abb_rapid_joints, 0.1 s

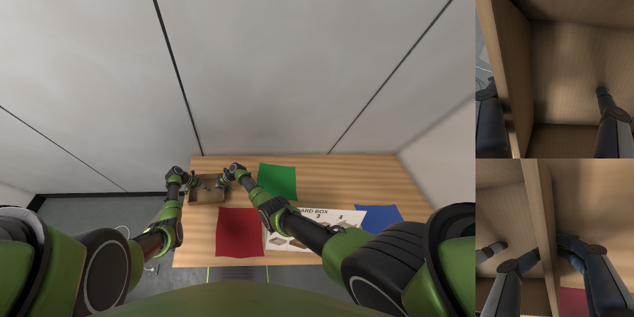R joints -26 26 42 50 -59 88, 520 86 21, -1 9 -100, 8 -99 -9, 4, tips 0 -13 143, 12 8 145, -12 9 146. L joints 15 13 61 40 -84 71, 509 257 15, 0 -2 -100, 7 -100 2, 126, tips 0 75 145, 12 -74 146, -12 -74 147. Torso joints 765. Base. Camera 103 -1 979, 56 0 -83, -1 -100 0
T_ROB_R: MoveAbsJ [-25.9,25.6,41.5,49.9,-59.4,87.7], vmax, fine, tool0;
T_ROB_R: g_MoveTo 4.2;
T_ROB_R: Set_thumb [0.0,-12.7,143.1];
T_ROB_R: Set_index [11.5,8.5,145.5];
T_ROB_R: Set_middle [-11.5,8.6,145.8];
T_ROB_L: MoveAbsJ [14.6,12.7,60.9,40.3,-84.4,71.4], vmax, fine, tool0;
T_ROB_L: g_MoveTo 126.1;
T_ROB_L: Set_thumb [0.0,75.4,145.4];
T_ROB_L: Set_index [11.5,-74.0,146.2];
T_ROB_L: Set_middle [-11.5,-74.3,146.5];
Set_torso [765.1];
Set_base [0.0,0.0,0.0];

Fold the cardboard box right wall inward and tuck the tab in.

T_ROB_R: MoveAbsJ [-27.3,26.3,41.5,45.8,-58.7,91.2], vmax, fine, tool0;
T_ROB_R: g_MoveTo 0.0;
T_ROB_R: Set_thumb [0.0,4.2,134.2];
T_ROB_R: Set_index [11.5,-4.9,139.4];
T_ROB_R: Set_middle [-11.5,-4.7,140.1];
T_ROB_L: MoveAbsJ [14.5,13.1,58.7,40.2,-83.1,70.5], vmax, fine, tool0;
T_ROB_L: g_MoveTo 118.1;
T_ROB_L: Set_thumb [0.0,70.3,147.6];
T_ROB_L: Set_index [11.5,-67.5,148.5];
T_ROB_L: Set_middle [-11.5,-70.3,148.2];
Set_base [-0.1,0.0,0.0];
